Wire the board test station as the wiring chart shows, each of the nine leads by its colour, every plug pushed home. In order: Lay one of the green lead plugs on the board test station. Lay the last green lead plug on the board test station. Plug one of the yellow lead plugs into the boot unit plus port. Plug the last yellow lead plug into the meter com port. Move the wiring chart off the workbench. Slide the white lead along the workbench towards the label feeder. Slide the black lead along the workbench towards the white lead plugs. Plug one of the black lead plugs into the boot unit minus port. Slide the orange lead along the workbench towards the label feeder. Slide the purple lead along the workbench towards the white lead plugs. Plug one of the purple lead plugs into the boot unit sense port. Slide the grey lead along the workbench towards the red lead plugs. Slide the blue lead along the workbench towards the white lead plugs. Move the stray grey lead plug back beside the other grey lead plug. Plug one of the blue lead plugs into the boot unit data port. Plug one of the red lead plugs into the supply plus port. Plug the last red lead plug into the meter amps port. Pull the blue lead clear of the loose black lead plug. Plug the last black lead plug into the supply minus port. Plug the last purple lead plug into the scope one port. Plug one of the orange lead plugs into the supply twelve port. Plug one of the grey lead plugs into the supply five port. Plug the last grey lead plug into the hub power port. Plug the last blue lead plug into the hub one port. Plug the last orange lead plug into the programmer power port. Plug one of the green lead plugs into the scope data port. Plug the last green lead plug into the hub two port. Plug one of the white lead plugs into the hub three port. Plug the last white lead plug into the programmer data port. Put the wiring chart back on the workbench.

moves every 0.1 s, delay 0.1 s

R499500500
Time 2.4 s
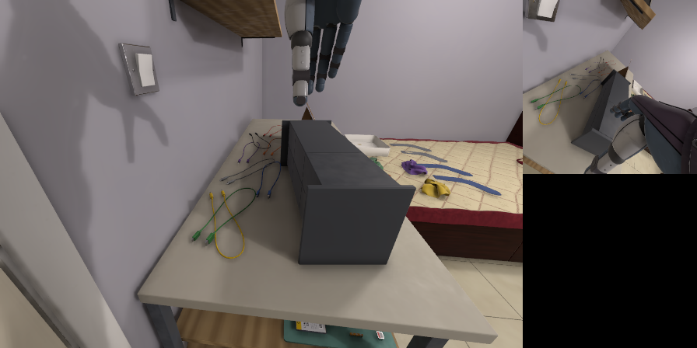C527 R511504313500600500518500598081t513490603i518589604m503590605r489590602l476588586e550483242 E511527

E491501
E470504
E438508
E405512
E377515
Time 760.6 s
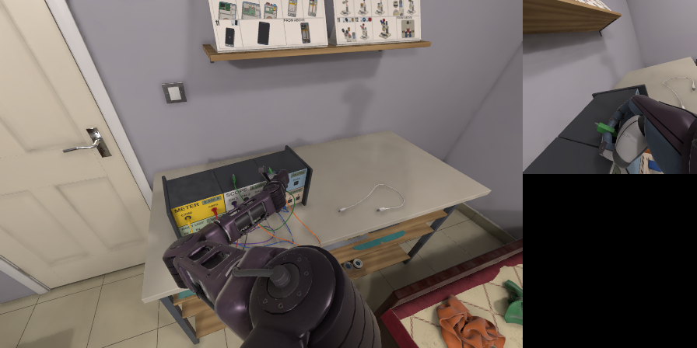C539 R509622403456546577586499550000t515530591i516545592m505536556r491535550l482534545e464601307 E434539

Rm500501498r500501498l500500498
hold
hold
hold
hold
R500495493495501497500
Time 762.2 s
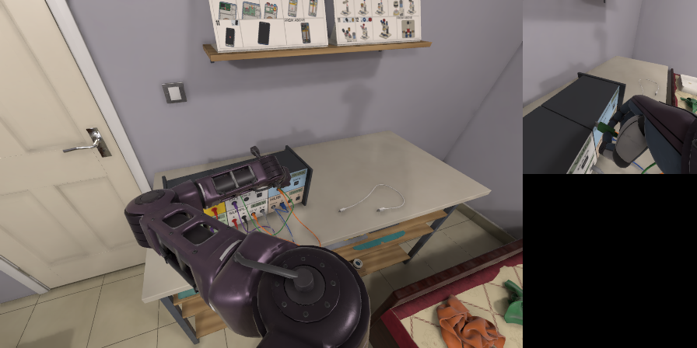C539 R509616387462581544587515547000t515530591i516545592m505538552r492536547l481535543e453574314 E434539

R497506488490499517500
R497506488490498518500e515478522
R496507489491498518500e518471524
R497509490491499518500e523467526
R497511492490499517500e528471526
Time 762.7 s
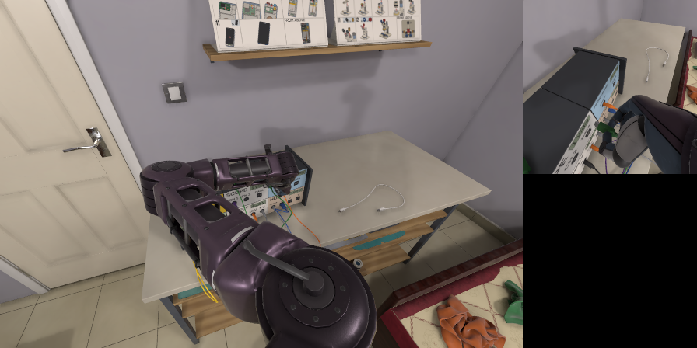C539 R506620381436571529575550543000t515530591i516545592m505538552r492536547l481535543e461560326 E434539

R497512493490499517500e530477525
R497513494490498517500e535481524
R497512494491499518500e538481523
R498512494491499518500e539487521
R498512495491499517500e541489519
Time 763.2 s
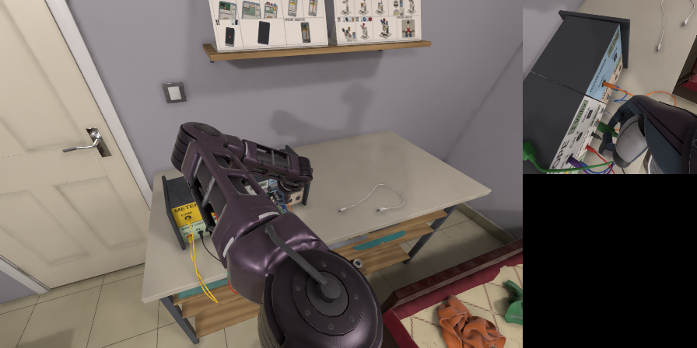C539 R504625378419555518558574535000t515530591i516545592m505538552r492536547l481535543e473551335 E434539

R498513497491498516500e545494518
R498514499491498516500e544498515
R499514499491499516500e546504513
R498513499491499516500e545506510
R498513499491499516500e546507507
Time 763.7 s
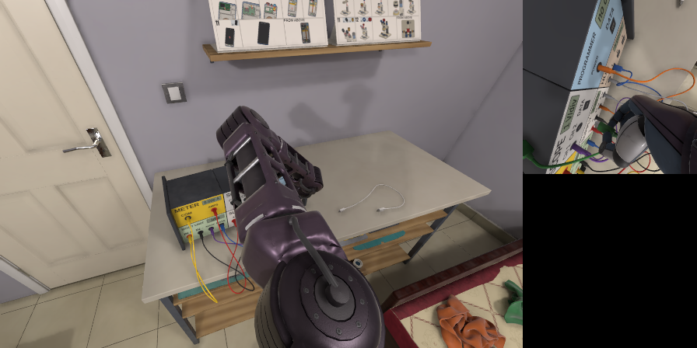C539 R502631376406532509533591523000t515530591i516545592m505538552r492536547l481535543e494549343 E434539

R498512501493499513500e542510505
R499511503494499510500e538512503
R498508504496500508500e531510501
R499504504497500506500e531506499
R500502504497500505500
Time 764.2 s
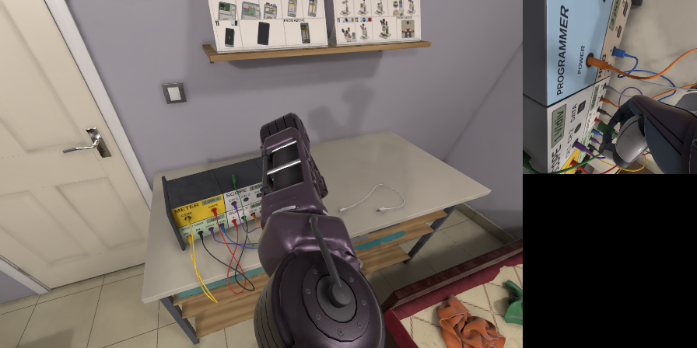C539 R501637378401511505512599512000t515530591i516545592m505538552r492536547l481535543e513553345 E434539

R498505504497500504500e559501492
R495508508e561506489
R494508510e547512489
R498504507e518511495
hold
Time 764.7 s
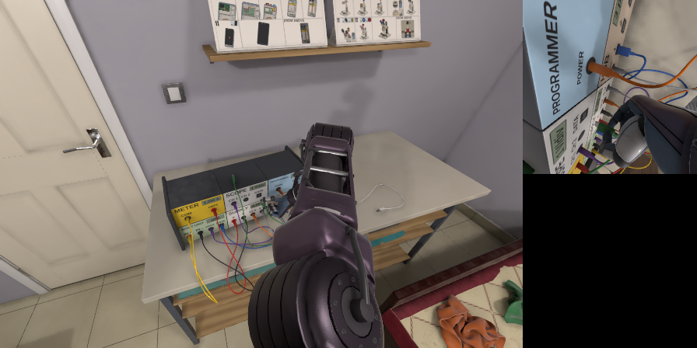C539 R499640382400505505506599509000t515530591i516545592m505538552r492536547l481535543e535556342 E434539

R498499499
hold
hold
R499499500
R497499502
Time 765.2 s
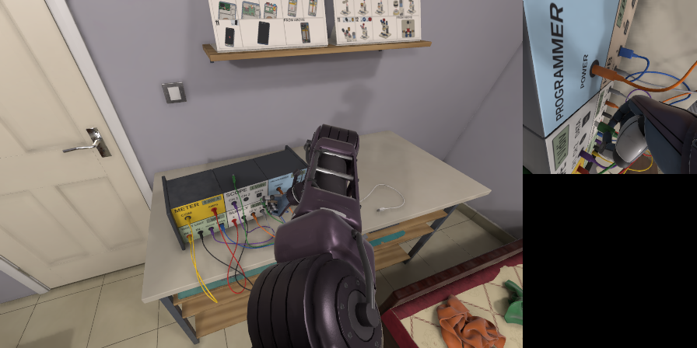C539 R499640382400506505506599509000t515530591i516545592m505538552r492536547l481535543e536556341 E434539

R496499504
R496498505
R497498504
R498499503
R498499502
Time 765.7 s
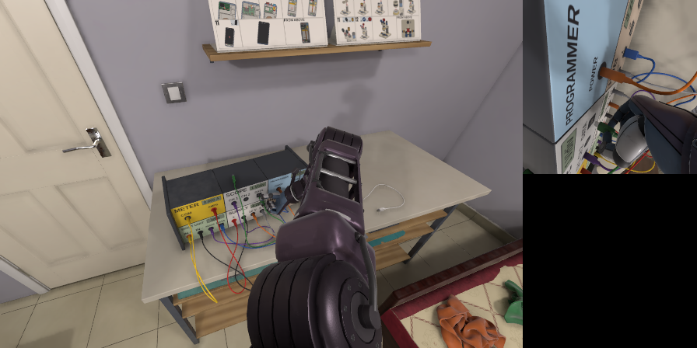C539 R498640385400506505506599509000t515530591i516545592m505538552r492536547l481535543e538558341 E434539

R498499502499501499500
R498498501497501498500
R499498500496502497500
R499499500497502497500
hold
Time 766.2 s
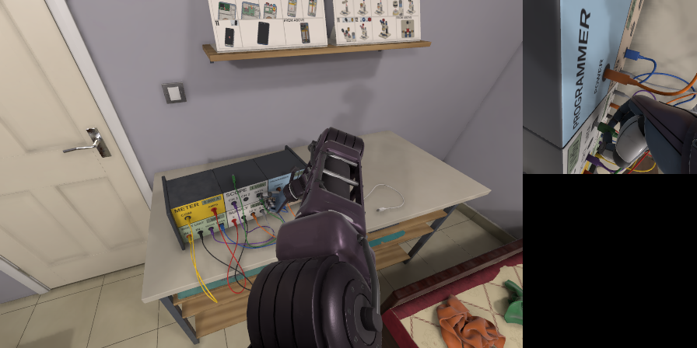C539 R497640386401509507509599505000t515530591i516545592m505538552r492536547l481535543e537557341 E434539

hold
hold
R499499500497500499500
R498499502493500497500
R498499504490501495500
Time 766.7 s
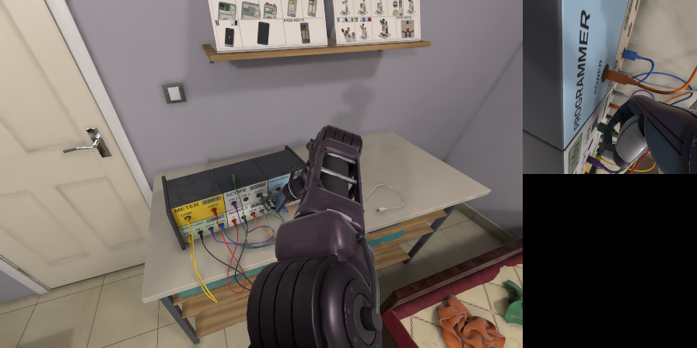C539 R497640386401511507511599502000t514530591i516545592m505538552r492536547l481535543e537557341 E434539

R498499504490504495500
R498498504491505495500e502498500
R497498505493505496500
R497498505495504498500t506520486i505481484
R498499504498502499500
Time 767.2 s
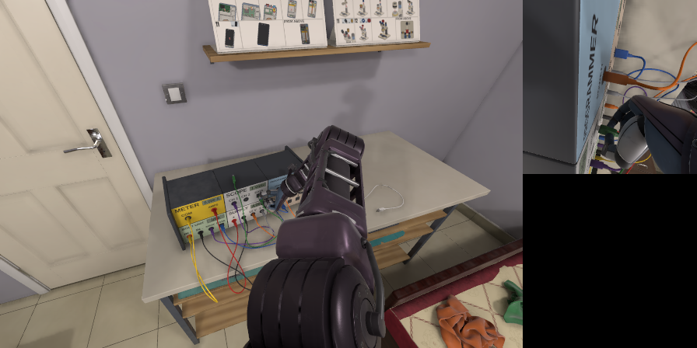C539 R497640388402519510518598487000t511530591i516546593m505538552r492536547l481535543e538558342 E434539

R498499503
hold
hold
R498498504500500501500
R497498506499500504500
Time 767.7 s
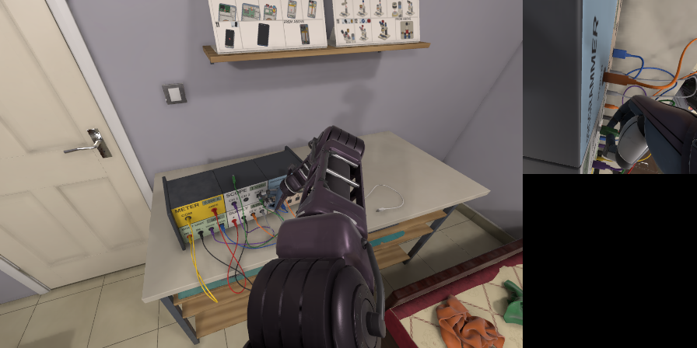C539 R497640388403520511518597485000t509531591i515546593m505538552r492536547l481535543e538558342 E434539

R497498507498501506500
R498498507498501505500
R498498506
R498498506
R497498506
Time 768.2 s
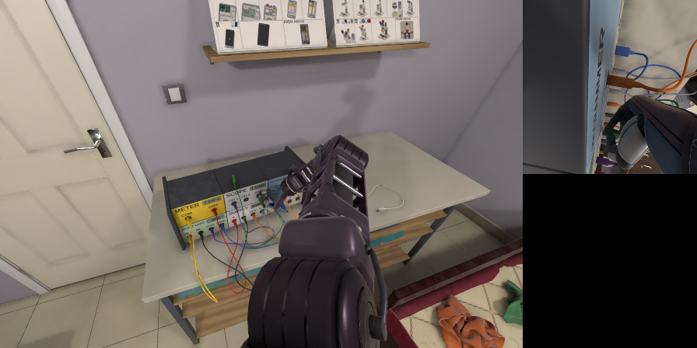C539 R497640390402514511512598482000t509531590i515546593m505538552r492536547l481535543e540563340 E434539

hold
R498498505
hold
hold
hold
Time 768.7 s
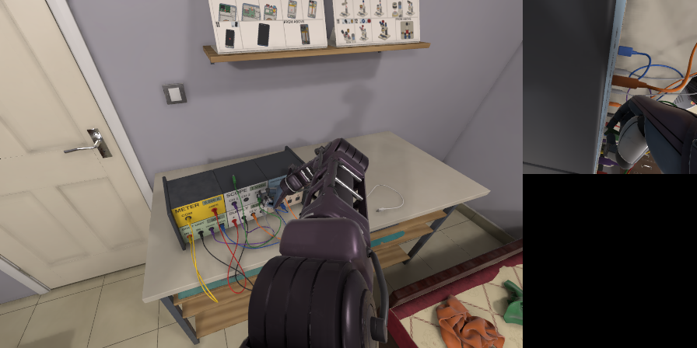C539 R496640391402514511512598482000t509531590i515546593m505538552r492536547l481535543e541564340 E434539

hold
hold
R500498501
R501498499
hold
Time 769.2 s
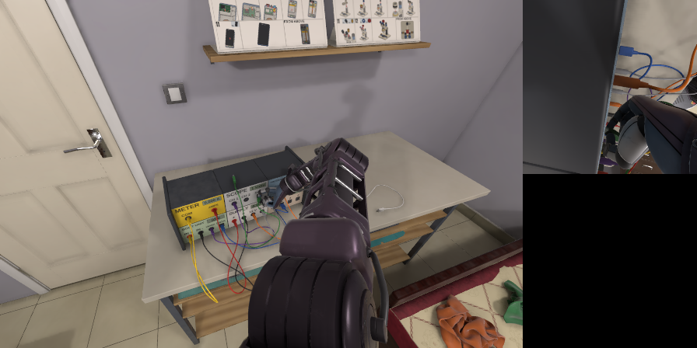C539 R496640391402514512512598482000t510531590i515546593m505538552r492536547l481535543e541564340 E434539

R500498500
hold
R499498502
hold
R499498503
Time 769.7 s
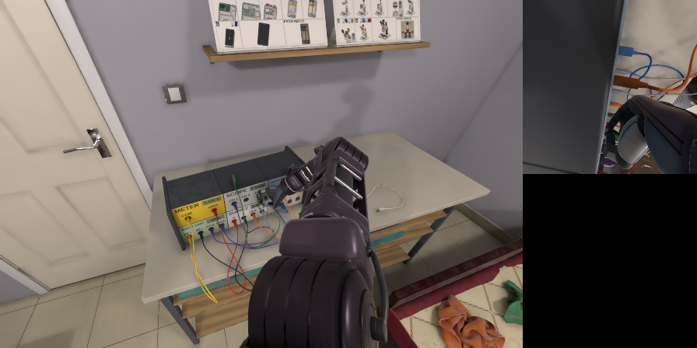C539 R496640391402514511512598482000t510531590i515546593m505538552r492536547l481535543e540563340 E434539

R499498503
Rt507519488i505480483
hold
hold
R500498501
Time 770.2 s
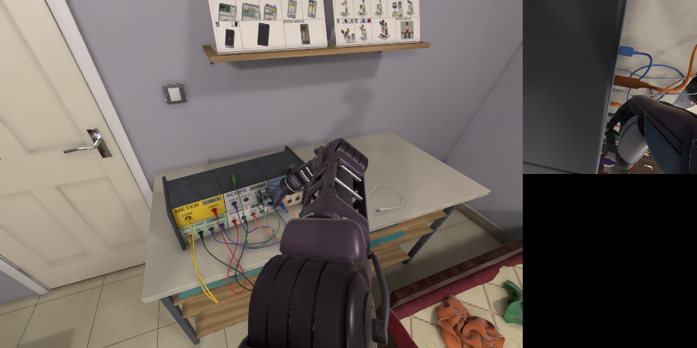C539 R496640391402514511512598482000t510531590i515546593m505538552r492536547l481535543e540564340 E434539

R501498498
R502498495
R503498492
R504498489
R505497487
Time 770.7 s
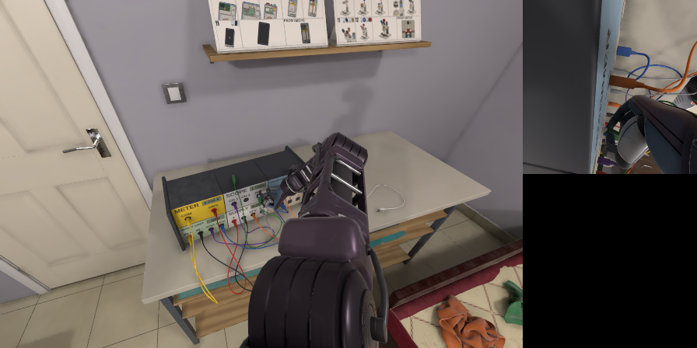C539 R497640388402514512512598482000t510531591i516546593m505538552r492536547l481535543e539560340 E434539

R505498485
R505499486
R504500490
hold
hold
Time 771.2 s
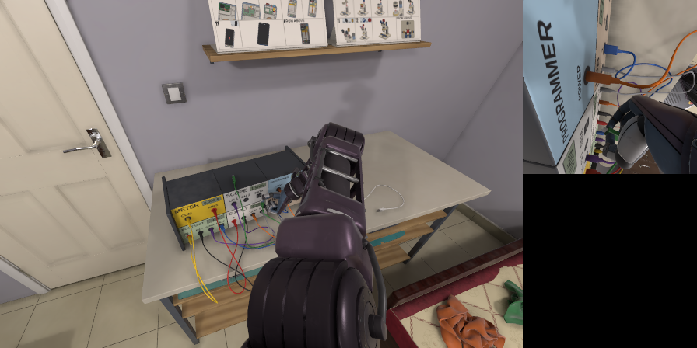C539 R499640384402514512512598483000t510531591i516546593m505538552r492536547l481535543e537555341 E434539

hold
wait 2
R500492494503499496500
R501486490505498493500e490471502
R502482488506498490500
R502483489506498490500
